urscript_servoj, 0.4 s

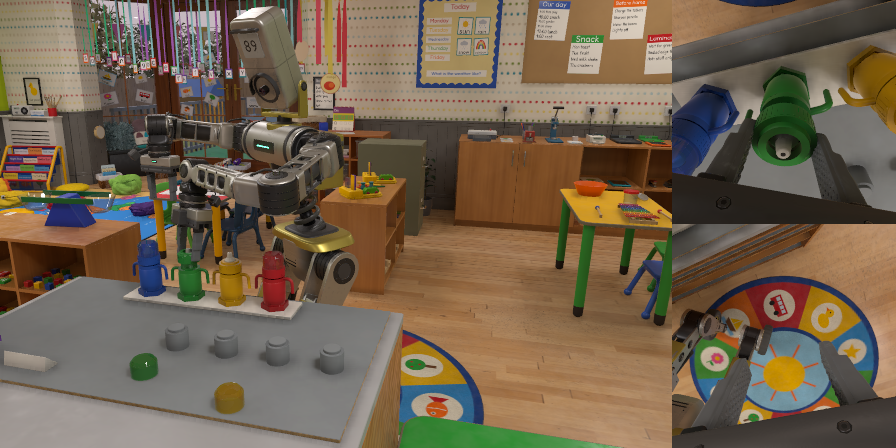R joints 97 57 -85 125 -81 96 39, 348 -200 222, 0 0 -100, 50 -86 0, 65. L joints 78 38 -83 118 -108 94 90, 401 119 137, 17 4 -98, -21 98 0, 53. Torso joints 420. Base. Camera 857 1361 571, -57 -77 -27, -80 59 0
servoj([1.6861, 0.9930, -1.4844, 2.1900, -1.4153, 1.6801, 0.6815]) # right
rq_move(104) # right
servoj([1.3700, 0.6627, -1.4557, 2.0592, -1.8923, 1.6414, 1.5772]) # left
rq_move(133) # left
set_torso([0.420])
set_base([0.000, 0.000, 0.0000])

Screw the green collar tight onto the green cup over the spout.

servoj([1.6859, 0.9923, -1.4847, 2.1890, -1.4155, 1.6801, 0.6812]) # right
servoj([1.3527, 0.6634, -1.4684, 2.0551, -1.9157, 1.6251, 1.5758]) # left
rq_move(145) # left
set_base([0.000, 0.000, 0.0003])
